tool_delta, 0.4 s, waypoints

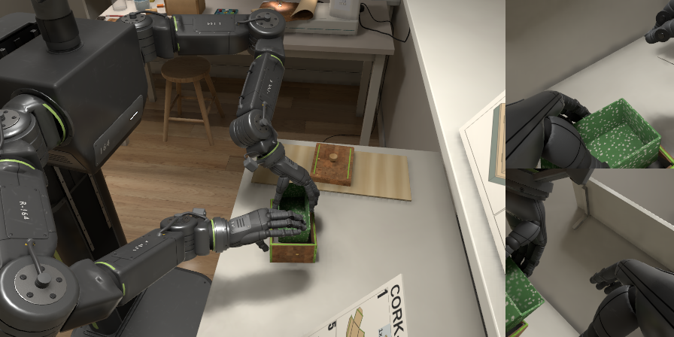R 37 642 536, 71 69 14, 68 -72 12, 81, tips 12 -10 103, 18 89 104, 3 90 106, -11 90 102, -23 85 87. L 71 683 651, -2 97 -25, -100 0 9, 67, tips 13 2 106, 18 -78 106, 4 -77 106, -10 -77 102, -23 -90 84. Base. Camera 1602, -2 66 75, 100 3 0

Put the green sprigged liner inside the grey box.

R500500500t500500500i500499500m500500500r500500500l499502499 L498500513501514500485t500495500i500503500m500503499r500502501l500501500 B500500500
